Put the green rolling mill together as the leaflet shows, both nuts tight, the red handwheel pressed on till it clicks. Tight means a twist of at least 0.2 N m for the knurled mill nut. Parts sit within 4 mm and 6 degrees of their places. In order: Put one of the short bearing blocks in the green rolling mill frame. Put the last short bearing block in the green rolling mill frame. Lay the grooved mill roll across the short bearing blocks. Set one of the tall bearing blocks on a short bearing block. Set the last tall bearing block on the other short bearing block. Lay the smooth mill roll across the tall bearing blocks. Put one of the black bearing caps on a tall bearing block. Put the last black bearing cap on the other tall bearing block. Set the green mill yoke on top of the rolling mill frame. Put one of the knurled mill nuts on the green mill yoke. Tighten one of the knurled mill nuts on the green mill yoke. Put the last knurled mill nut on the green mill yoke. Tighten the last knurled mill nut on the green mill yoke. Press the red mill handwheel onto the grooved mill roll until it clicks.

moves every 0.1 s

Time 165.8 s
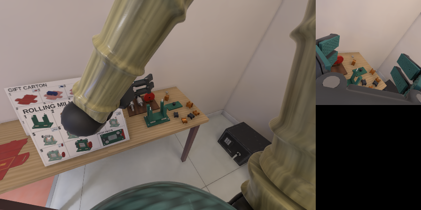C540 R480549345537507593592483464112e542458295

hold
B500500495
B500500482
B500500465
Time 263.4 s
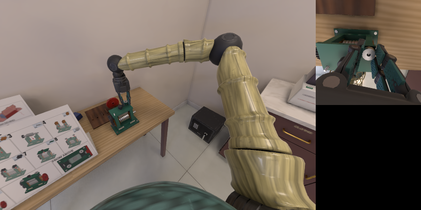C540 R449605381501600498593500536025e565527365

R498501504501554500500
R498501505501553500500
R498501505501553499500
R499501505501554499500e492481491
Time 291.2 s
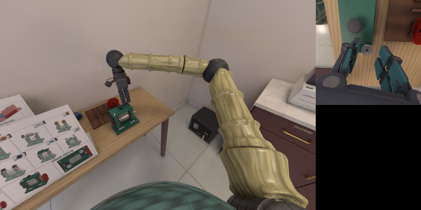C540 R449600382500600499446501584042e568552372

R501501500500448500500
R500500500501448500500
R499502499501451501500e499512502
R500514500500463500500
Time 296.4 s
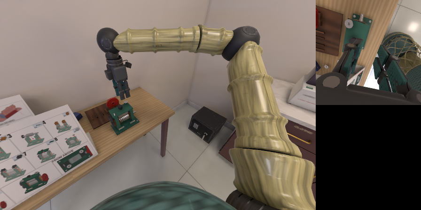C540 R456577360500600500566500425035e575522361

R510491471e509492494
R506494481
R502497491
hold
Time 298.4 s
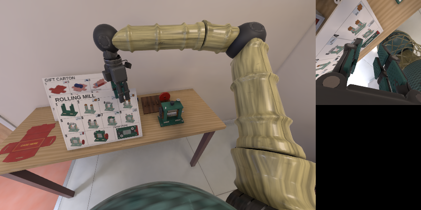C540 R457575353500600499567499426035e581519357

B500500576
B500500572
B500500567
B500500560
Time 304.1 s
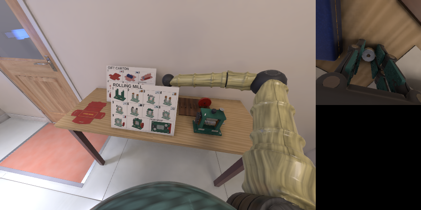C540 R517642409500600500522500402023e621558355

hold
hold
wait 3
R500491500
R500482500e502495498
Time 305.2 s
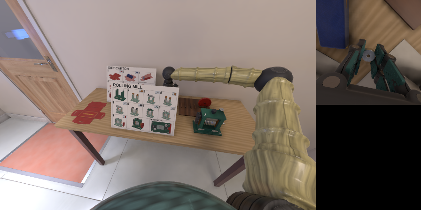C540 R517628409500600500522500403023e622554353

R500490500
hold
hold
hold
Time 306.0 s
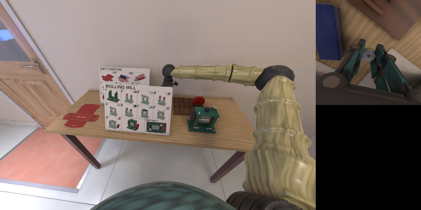C540 R517626409500600500522500402023e619553355

R502499499 B500500451
B500500460
B500500476
R498500500
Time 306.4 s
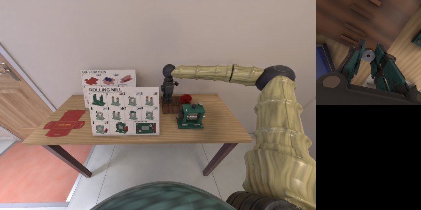C540 R518626409500600500521500402023e622553353

R497500500
hold
R499499500
hold
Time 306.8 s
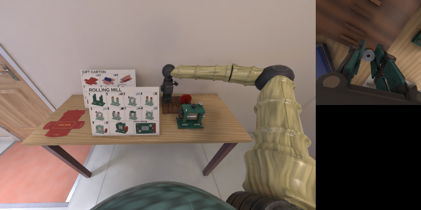C540 R517626409500600500521500402023e622553353

hold
hold
hold
R501492498500496500500
R503485494500491500500
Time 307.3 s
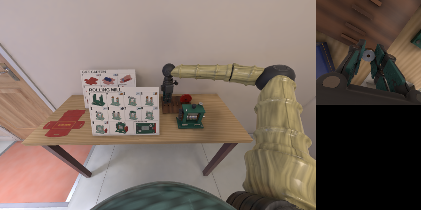C540 R518624409500600500526500403023e622552352

R507479487500486500500
R512478480500483500500
R514477477500482500500
R515478476500481500500
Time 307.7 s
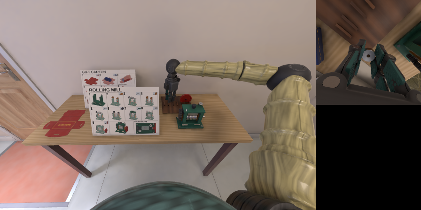C540 R523614400500600501549501413023e628549347

R515479476500481499500
R515479475499481499500e520500484
R515479475499481500500
R515480475499481500500
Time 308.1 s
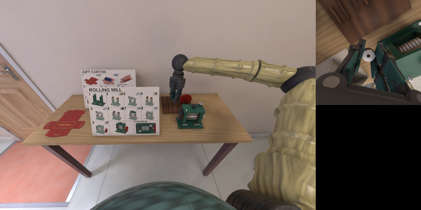C540 R529606390500600500572501430023e637549340

R515480475500481499500
R515480474500481499500
R516480474499481500500
R516480474499481500500
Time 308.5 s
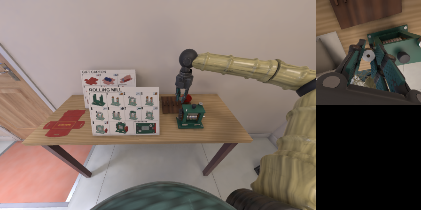C540 R536597379500600501589501454023e645548332

R516482474499480500500
R515484474499481499500e515505484
R513489478500485499500
R510496484500488500500
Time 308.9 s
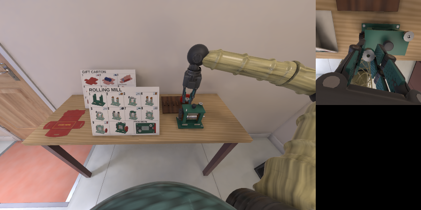C540 R543591369500600501597500477023e652550324

R505502491499492500500
R501506497499496500500
R499505500
R499502500500499500500
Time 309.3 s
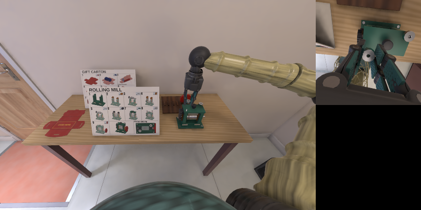C540 R543593367500600500599500483023e654551323

hold
hold
R498502495500500499500
R497505491501500498500
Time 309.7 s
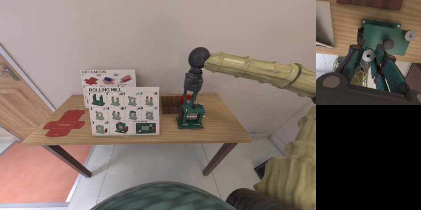C540 R543594366501600500599500484023e654551323

R497510491
R498515494
R499516498
R500513500
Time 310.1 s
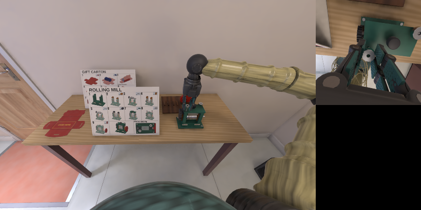C540 R542600364501600501599499484023e654553323

hold
R499501499
hold
hold
R500502500
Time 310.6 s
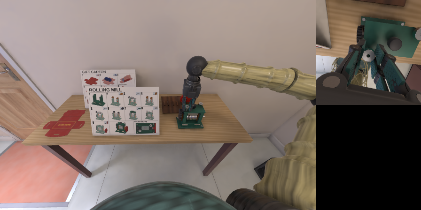C540 R542601364501600501599499484023e654553323

R500505500499501500500
R499507500
R499507500
R499508500
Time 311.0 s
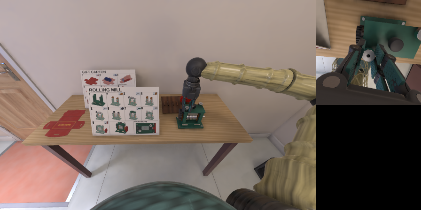C540 R542603364501600500599499483023e654554323

R499508501
R499503500
hold
hold
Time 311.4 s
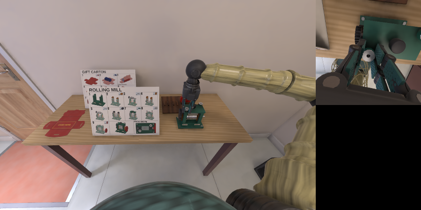C540 R543605364501600500598499483023e654554323

R499501501501518500500e500503501
R499501501501537500500
R499501501501545500500
R499501501501546500500
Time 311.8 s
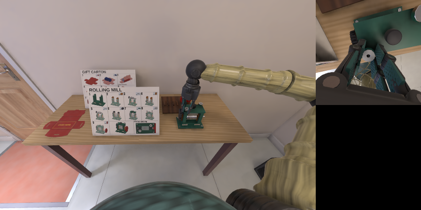C540 R543605364501600500582499443023e654554323

R499501501501546500500
R499502501501546500500e499498500
R499502501501546500500
R499502501501543500500
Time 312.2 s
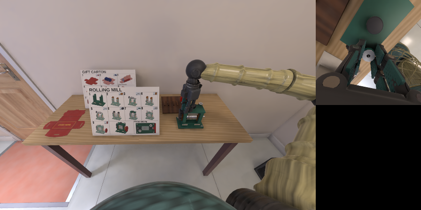C540 R543605364501600499528499404023e654553323

R499502501501527500500
R499502501501510499500
hold
hold
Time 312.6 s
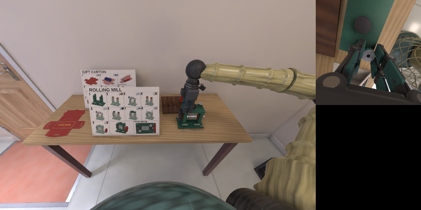C540 R543605364502600499504499400023e654552323

R499502501501500500512
hold
hold
hold
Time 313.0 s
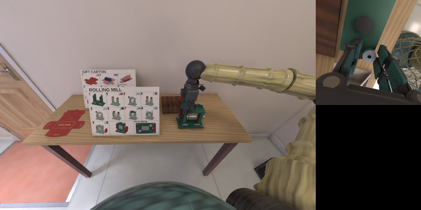C540 R542606364502600500504500400035e654552322

R499496499500499500500e500503501
R499486499500492500500
R500478500500482500507
R500483499500467500500
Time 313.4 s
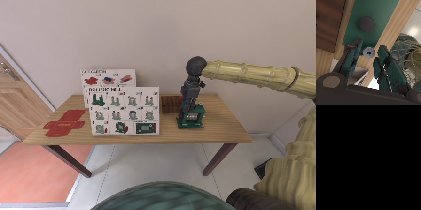C540 R542601364501600500517500401035e654551322

R499494499500455499500
R499500500499449499500e500505503
R500500501499448500500
R500500500499448500500
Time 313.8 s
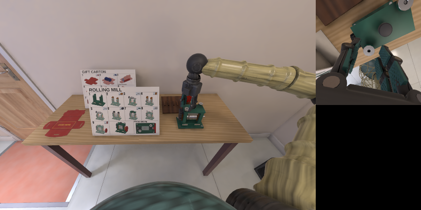C540 R542599364501600500578499438042e654552323

R499500499500448500500
R499499500500448500500e499505502
R500499500500448500500
R500501500499448499500
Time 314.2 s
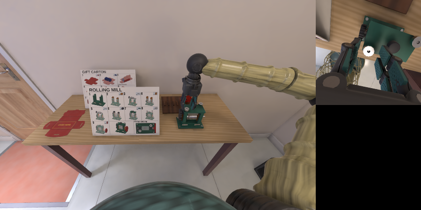C540 R543599364501600500599499511042e654554323

R499500499499448499500
R499499499500448500500e500506501
R500499500500448500500
R500501500499448500500
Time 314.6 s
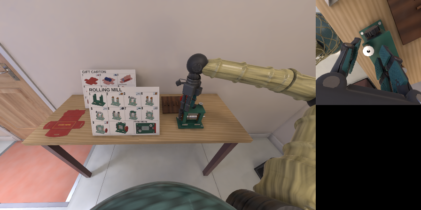C540 R543599364502600501563499578042e654555324

R499500500499448500500
R499500499499448500500e500507502
R500500499500448500500
R500500500500448499500
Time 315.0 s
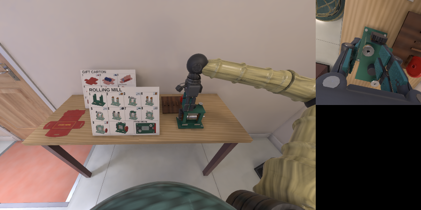C540 R542599364501600500489500599042e654558324

R499499500500448499500
R499499500499448500500
R500500500499448500500e500505501
R500500500500448500500
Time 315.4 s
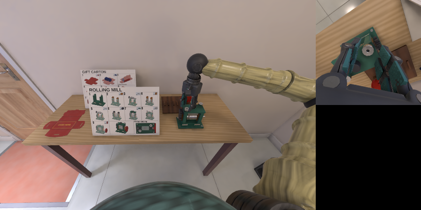C540 R543599364501600500429501570042e654558325

R499500500500448499500
R499500500500448499500e500505502
R499500499499448500500
R500500500499447500500
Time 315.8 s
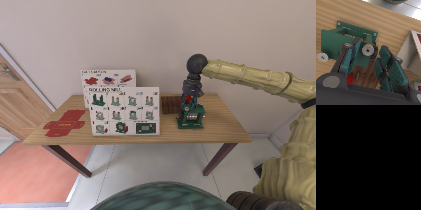C540 R542599364501600500401501490042e654560325

R500501500500450499500
R499512499500462499500e501508501
R499522499500475500500e502513500
R500518500500487500500
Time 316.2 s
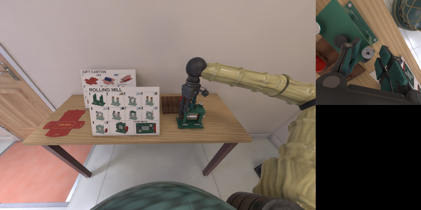C540 R542604364502600500422501437042e654563326

R500506500500496500500
hold
hold
R500500500500500500472
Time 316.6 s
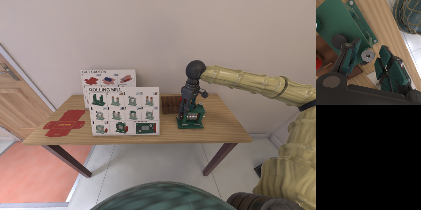C540 R543606364502600500425501434042e654564326

hold
hold
hold
R499499500500504500500
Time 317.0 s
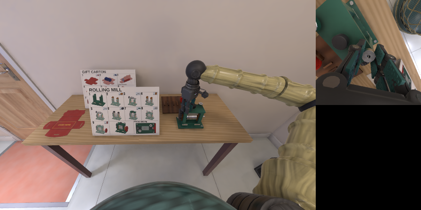C540 R543606364502600500425501434023e654564326

R499499500500522500500
R499499500501541500500
R499499500501550500500
R499499500501552500500e500498500
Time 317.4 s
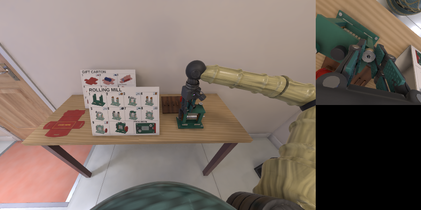C540 R543606364502600500402502479023e654562325

R499499500501553500500
R499499500501552500500
R499499500501552500500
R498500500501552501500e500498499
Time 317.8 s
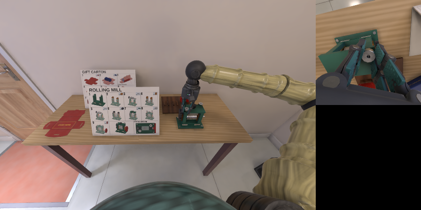C540 R543606364502600500416502554023e654561325

R498500500501552501500
R498500500501552500500e501500500
R499500500501552500500
R499500500501552500500
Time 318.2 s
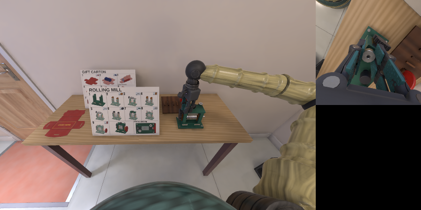C540 R543606364502600499479501598023e654560325

R499500500502552500500
R498500500502552500500e500499500
R499500500502552500500
R499500500501552500500
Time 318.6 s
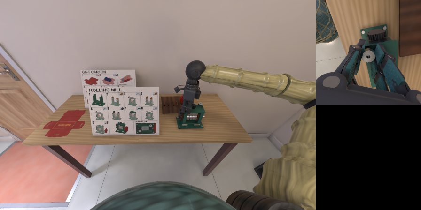C540 R543606364501600499554500584022e654559324

R499500500501552500500
R499500500501552500500e499499500
R499500500501552500500
R499500500501552500500
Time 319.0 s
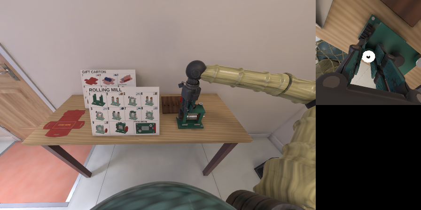C540 R543606364501600499598499522022e654558324

R499500500501552499500
R499500500501552499500e499498501
R499500500501552499500
R499500500501553500500
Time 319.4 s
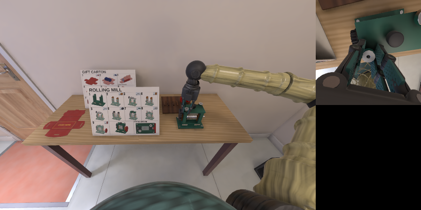C540 R543606364501600500590499456022e654557324

R499500500501553500500
R499500500501552499500e499498501
R499500500501551500500
R499500500501537500500
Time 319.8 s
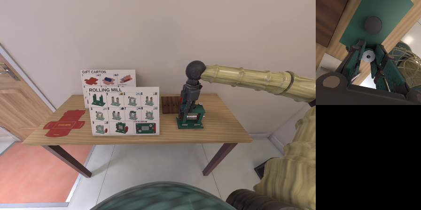C540 R543606364501600500523499403022e654555323

R499500500501516499500
hold
hold
R499500500501500500512
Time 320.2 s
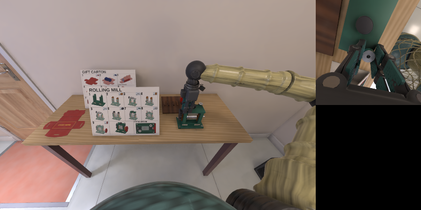C540 R543606364501600500509500400022e654555323

hold
hold
hold
R499496500500497500500
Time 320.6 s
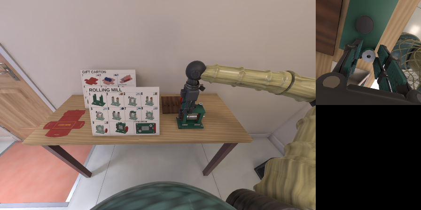C540 R543606364501600501509500400035e654555323

R499484500500490500500
R499478500500479499507
R500485499499465499500e498499502
R500495500499454500500e499506502
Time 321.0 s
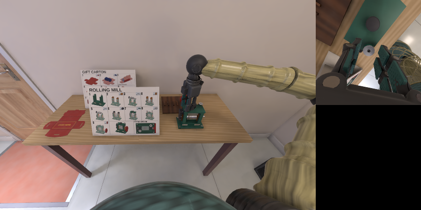C540 R542600364502600501531500405038e654553323

R500500501499449500500
R500500500500448500500
R499499499500448500500
R499500499500449499500e500505502
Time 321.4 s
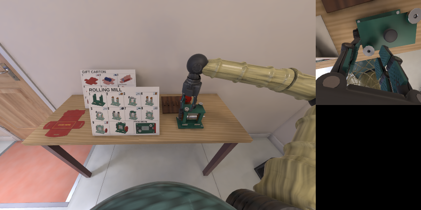C540 R542599364501600500592499462042e654554324

R500501500499449499500
R500501500499448500500
R499499500500448500500
R499499499500449500500e500504501
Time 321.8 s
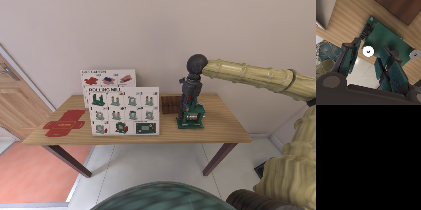C540 R542600364501600500593499537042e654556324

R499500500499449499500
R500500500499449499500
R500499500500448500500e500506501
R500499499500448500500
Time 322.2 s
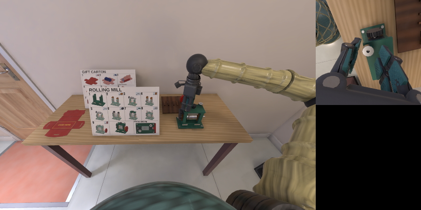C540 R542599364502600500540499592042e654558325

R500501500499449500500
R499500500499449500500
R499500500500448500500e499506502
R499499500500448499500
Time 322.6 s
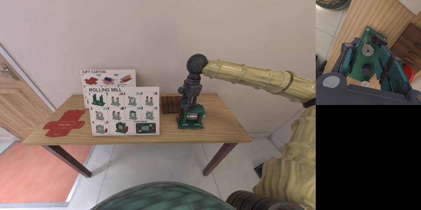C540 R542599364501600500464500593042e654560325

R500500500499449499500
R499500500499449500500
R499500499500449500500
R500499499500448500500e500506501
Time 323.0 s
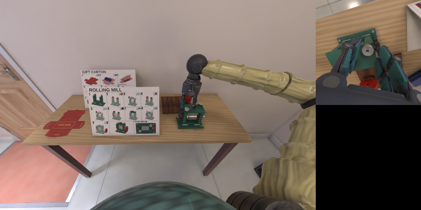C540 R542600364501600500409501542042e654560325

R500500500499448499500
R500500500499448499500
R499500500500449500500
R499503499500453500500e500506501
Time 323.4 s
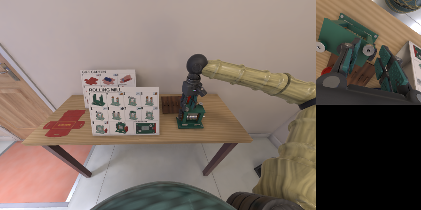C540 R542600364501600500406501467042e654562326

R499515499500464500500
R499522500500478500500
R500515500500490500500
hold
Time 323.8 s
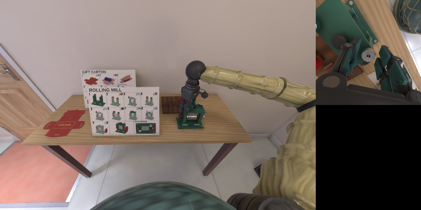C540 R542606364501600500425501434042e654566326

hold
R499499500500500500472
hold
hold
